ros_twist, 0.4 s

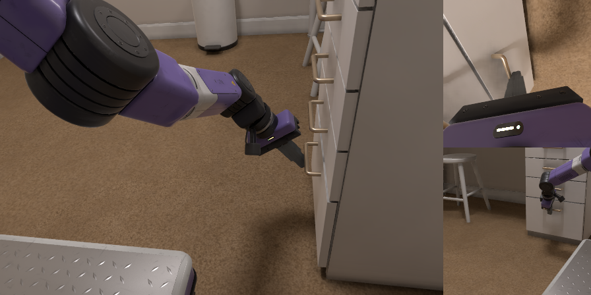R 636 -468 206, 18 -56 -81, 0 82 -57, 0. Camera 33 -432 731, 76 20 -62, 17 -98 -11

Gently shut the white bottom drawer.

twist: {linear: {x: 0.000, y: -0.012, z: 0.001}, angular: {x: 0.00, y: 0.00, z: 0.00}}
gripper: {position: 0.000}
